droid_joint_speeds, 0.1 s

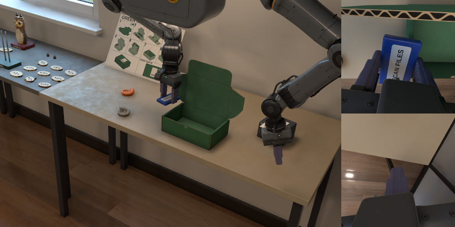R joints -19 70 -52 114 -24 -56 64, 110 -404 106, 0 -26 -97, 50 -84 22, 0. L joints 40 37 -97 108 -61 -48 139, 228 142 124, 0 0 -100, -19 -98 0, 54. Torso joints 698. Base. Camera -1133 -727 973, 73 46 -50, 55 -83 5

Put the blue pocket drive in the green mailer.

[0.00, 0.01, 0.01, 0.01, -0.01, 0.00, 0.01, 1.00, -0.06, -0.88, 0.20, -0.54, -0.53, -0.06, 0.90, 0.53, -0.003, 0.000, 0.000, 0.00]
